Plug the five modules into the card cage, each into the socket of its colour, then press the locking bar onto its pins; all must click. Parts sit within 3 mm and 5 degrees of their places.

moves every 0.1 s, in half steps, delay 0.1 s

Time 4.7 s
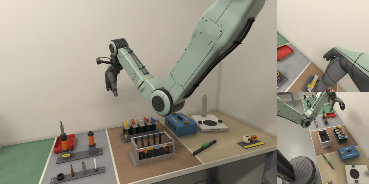C515 R462556475500600500460500592115t519487648i527625649m505626650r484626645e525548396

hold
Rm500498500
Ri497500500m500477498r500488501
Ri495500500m501448482r500451492
Ri493500499m502435455r502430465
Rm502453449r503439438
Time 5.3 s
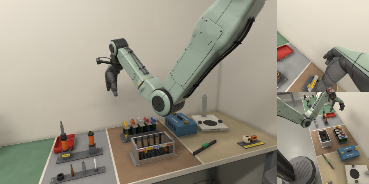C515 R462556475500600500460500592099t519487648i524624649m506586640r483593643e525548396

Rm502479463r504471444
Rm501495485
Rm501498492
Rm500500495
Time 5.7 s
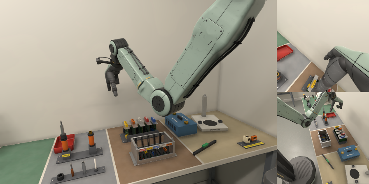C515 R462556475500600500460500592081t520487647i520621650m508553595r487548581e525548396

R500494500m500500496r500500499
R500480500e500482500
R500464500e500464500
R500454500e500456502
